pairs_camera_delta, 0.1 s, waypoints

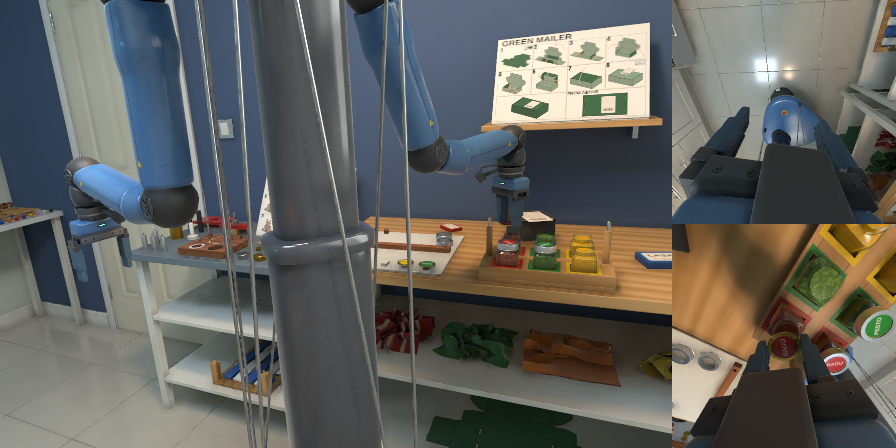R 481 -10 1286, 8 96 26, 33 22 -92, 46. L -536 104 1077, 7 96 26, 61 -25 75, 94. Base. Camera 1284, -7 -96 -26

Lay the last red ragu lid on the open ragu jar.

R: position x=+5 y=+0 z=-3 rotation rx=-0.1 ry=-0.1 rz=-0.2 grip=-3 | L: position x=+0 y=+1 z=+0 | base forward=+0 left=+0 turn_left=+0.0
